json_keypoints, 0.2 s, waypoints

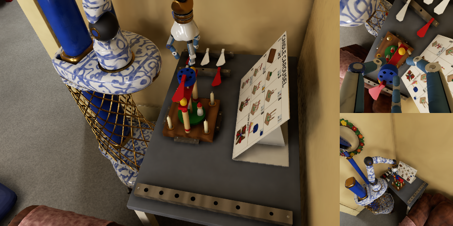R 399 31 1069, -4 1 -100, 94 34 -3, 52, tips 0 -34 146, 29 17 147, -29 17 147. Base. Camera 839 -630 1694, -43 49 -75, 84 52 -14
{"arm": {"points": [403.6, 29.6, 1188.9, 365.3, 18.6, 1070.1, 432.5, 43.3, 1067.8], "thumb": [0.0, -34.1, 146.5], "index": [29.1, 16.7, 147.0], "middle": [-29.3, 16.9, 147.1]}, "base": [0.0, 0.0, 0.000]}

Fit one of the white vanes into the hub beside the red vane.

{"arm": {"points": [377.5, 74.0, 1168.9, 339.4, 61.0, 1050.3, 406.0, 86.0, 1047.6], "thumb": [0.0, -34.2, 146.4], "index": [29.3, 16.7, 146.9], "middle": [-29.4, 17.0, 147.0]}, "base": [0.5, -0.5, 0.000]}
